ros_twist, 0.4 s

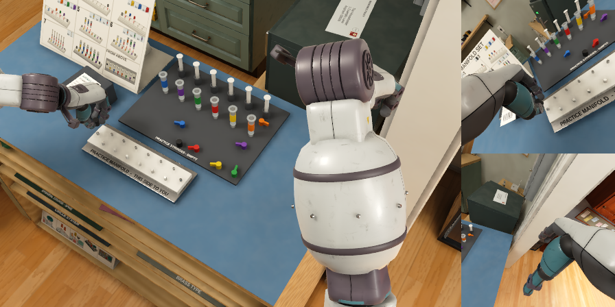R 792 -155 492, 0 0 -100, 100 0 0, 119, tips 21 -14 152, 30 130 154, 6 130 155. L 557 486 92, -3 12 -99, -97 -26 0, 7, tips 21 -45 153, 34 -72 154, 8 -71 154. Base. Camera 285 -440 1189, 36 44 -82, 76 -65 -2

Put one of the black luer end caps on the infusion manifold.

right_twist: {linear: {x: 0.000, y: 0.000, z: 0.000}, angular: {x: 0.00, y: 0.00, z: 0.00}}
right_gripper: {position: 0.119}
right_thumb: {thumb_x: 0.000, thumb_y: 0.000, thumb_z: 0.000}
right_index: {index_x: 0.000, index_y: 0.000, index_z: 0.000}
right_middle: {middle_x: 0.000, middle_y: 0.000, middle_z: 0.000}
left_twist: {linear: {x: -0.008, y: 0.004, z: -0.047}, angular: {x: -0.01, y: -0.01, z: 0.05}}
left_gripper: {position: 0.000}
left_thumb: {thumb_x: 0.000, thumb_y: 0.009, thumb_z: 0.005}
left_index: {index_x: 0.001, index_y: -0.004, index_z: 0.003}
left_middle: {middle_x: 0.001, middle_y: -0.005, middle_z: 0.001}
cmd_vel: {linear: {x: 0.000, y: 0.000}, angular: {z: 0.000}}
